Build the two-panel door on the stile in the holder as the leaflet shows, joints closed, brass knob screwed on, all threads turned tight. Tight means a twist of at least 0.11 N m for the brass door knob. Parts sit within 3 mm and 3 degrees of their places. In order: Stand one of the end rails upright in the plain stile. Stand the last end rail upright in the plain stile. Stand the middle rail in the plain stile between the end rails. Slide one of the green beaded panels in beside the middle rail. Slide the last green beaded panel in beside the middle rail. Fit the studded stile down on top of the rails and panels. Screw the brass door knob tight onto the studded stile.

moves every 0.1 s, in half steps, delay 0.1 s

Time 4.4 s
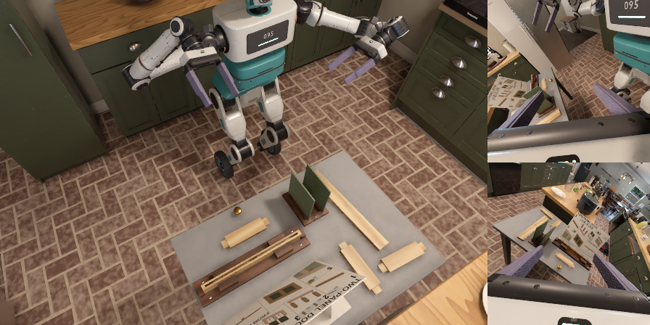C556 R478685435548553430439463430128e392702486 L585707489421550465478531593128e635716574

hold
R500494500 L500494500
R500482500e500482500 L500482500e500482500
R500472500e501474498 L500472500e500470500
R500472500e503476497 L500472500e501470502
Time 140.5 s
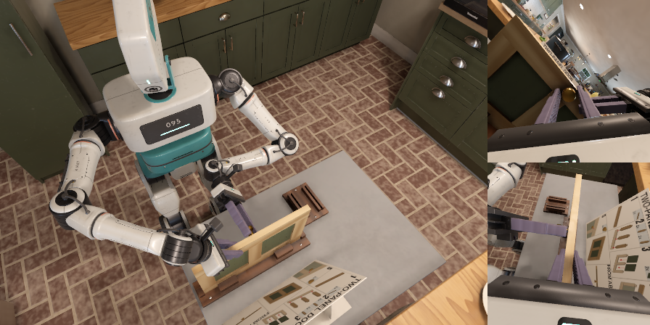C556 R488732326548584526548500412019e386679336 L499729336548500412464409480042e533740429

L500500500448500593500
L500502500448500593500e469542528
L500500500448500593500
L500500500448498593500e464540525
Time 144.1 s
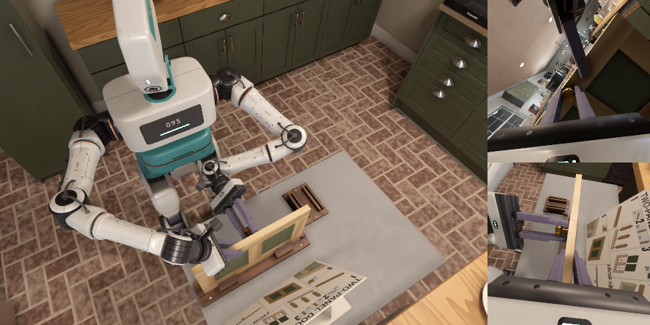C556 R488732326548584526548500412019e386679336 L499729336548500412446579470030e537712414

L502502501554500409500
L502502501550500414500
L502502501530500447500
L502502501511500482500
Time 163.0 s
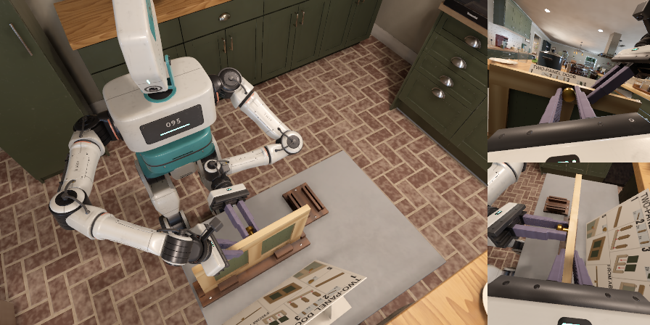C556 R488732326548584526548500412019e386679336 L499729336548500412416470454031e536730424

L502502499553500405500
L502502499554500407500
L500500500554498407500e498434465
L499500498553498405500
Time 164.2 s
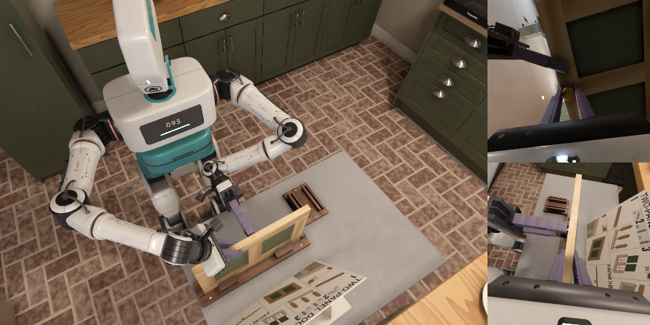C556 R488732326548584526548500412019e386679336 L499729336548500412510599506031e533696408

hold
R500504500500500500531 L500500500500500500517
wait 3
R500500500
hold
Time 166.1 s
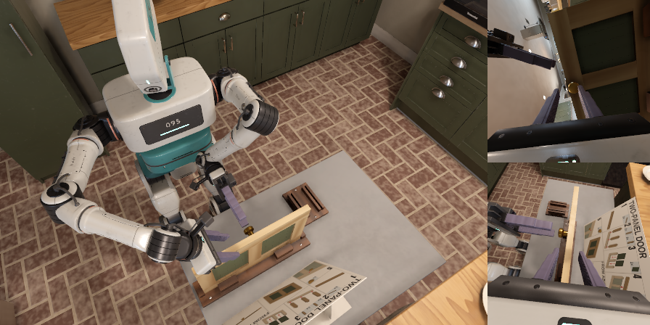C556 R484716323548584526548500412050e384671338 L493724346547500412510599505048e505663398

R470420484 L489420520e504430547
R473434485 L490432515e487432546
R480452489 L493450511e478442538
R490474495 L495474506e482466522
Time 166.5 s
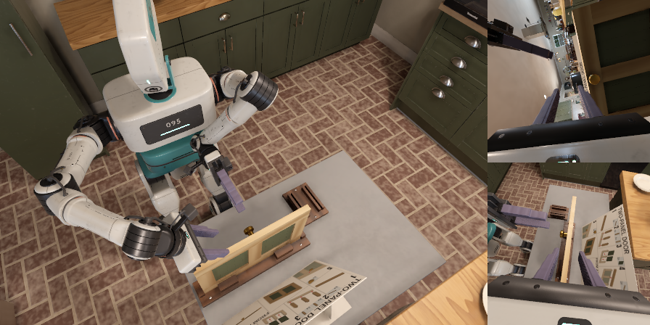C556 R477700320548584526548500412050e384665340 L491708350548501412510599506048e504647408

L499492502
hold
hold
hold
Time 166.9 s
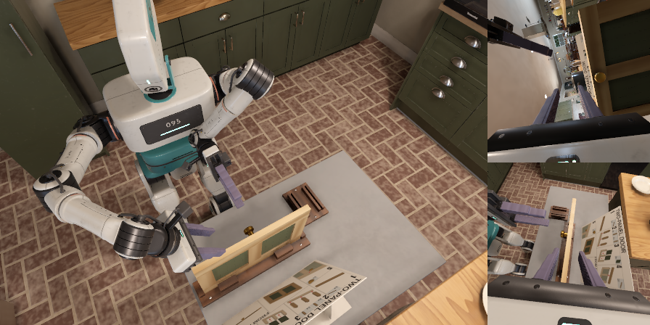C556 R476696319548584527548500412050e384663341 L491704351548501412510599506048e502643411

hold
hold
hold
hold
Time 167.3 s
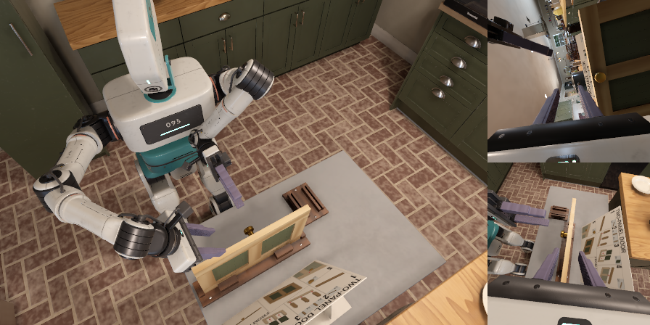C556 R476697320548584526548500412050e384663341 L491704351548500412510599506048e502643411

hold
hold
hold
hold
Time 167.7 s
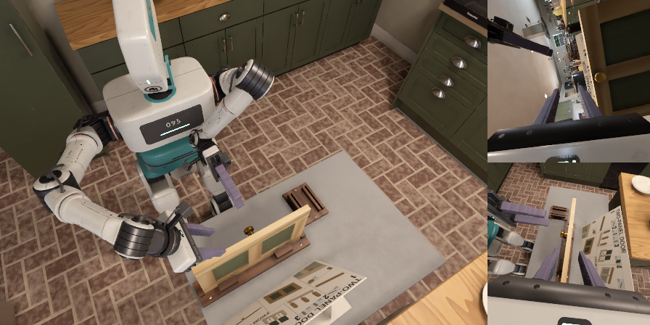C556 R476697320548584526548500412050e384663341 L491704351548500412510599506048e502643411

done
